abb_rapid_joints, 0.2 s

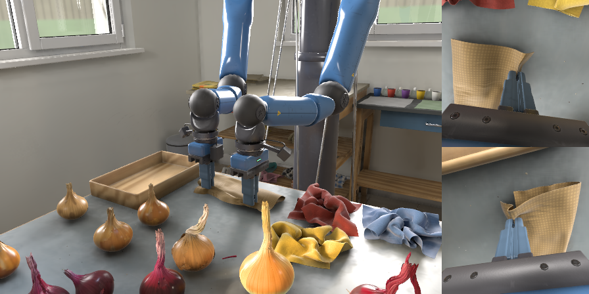R joints -22 18 82 0 -99 -69, 515 -37 31, 1 0 -100, -100 -3 -1, 2. L joints -12 18 83 0 -100 -80, 536 116 32, 1 0 -100, 100 -4 1, 2. Torso joints 655. Base. Camera 1262 589 452, -75 -58 -31, -60 80 -3
T_ROB_R: MoveAbsJ [-22.4,18.2,81.9,0.0,-99.3,-69.1], vmax, fine, tool0;
T_ROB_R: g_MoveTo 2.1;
T_ROB_L: MoveAbsJ [-12.4,17.8,82.6,0.0,-100.0,-79.7], vmax, fine, tool0;
T_ROB_L: g_MoveTo 2.3;
Set_torso [655.3];
Set_base [0.0,0.0,0.0];

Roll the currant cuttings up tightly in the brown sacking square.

T_ROB_R: MoveAbsJ [-22.8,17.2,86.0,0.0,-102.6,-67.7], vmax, fine, tool0;
T_ROB_R: g_MoveTo 3.0;
T_ROB_L: MoveAbsJ [-12.8,16.2,87.8,-0.2,-103.1,-77.8], vmax, fine, tool0;
T_ROB_L: g_MoveTo 3.5;
Set_base [-0.1,0.0,0.0];
